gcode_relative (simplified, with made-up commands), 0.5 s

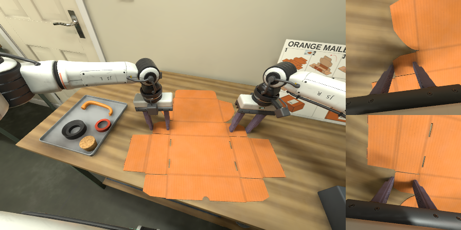R 529 -212 815, -1 7 -100, -11 99 7, 58. L 493 119 815, 1 -7 -100, 11 -99 7, 59. Base. Head 9 49. Camera 147 11 1296, 65 10 -75, 15 -99 0

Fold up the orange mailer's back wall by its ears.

T1 G91 G1 X-0.2 Y2.5 Z20.6 A2.6 B0.5 C-0.1 S57.8
T2 G91 G1 X0.0 Y-2.3 Z20.0 A-2.4 B-0.4 C0.2 S58.0
